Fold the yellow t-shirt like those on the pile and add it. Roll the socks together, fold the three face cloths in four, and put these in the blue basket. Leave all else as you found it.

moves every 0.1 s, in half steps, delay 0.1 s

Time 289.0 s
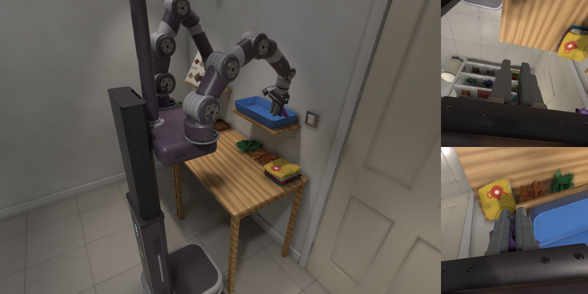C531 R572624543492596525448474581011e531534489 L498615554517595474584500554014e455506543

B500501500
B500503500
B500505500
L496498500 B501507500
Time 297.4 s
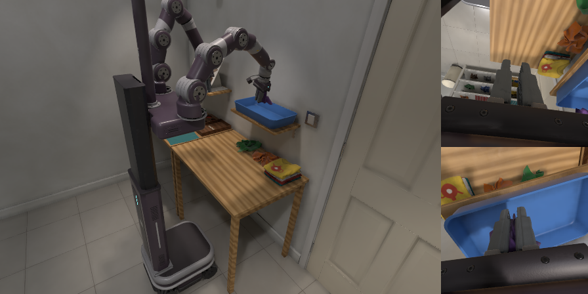C531 R559624592492596525449474582011e518534538 L486615604517595474584500554014e442506593

B505501500
B504501500
B503501500
hold
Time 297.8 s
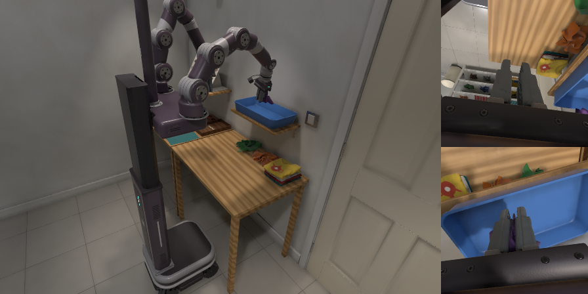C531 R561624594492596525449474582011e520534540 L487615605517595474584500554014e444506595

hold
B502500500
B504500500
B505501500
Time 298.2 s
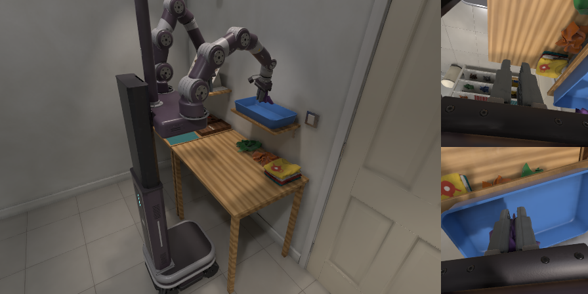C531 R561624595492596525449474582011e520534541 L488615606517595474584500554014e444506595

B506502500
B508502500
B509502500
B509502500
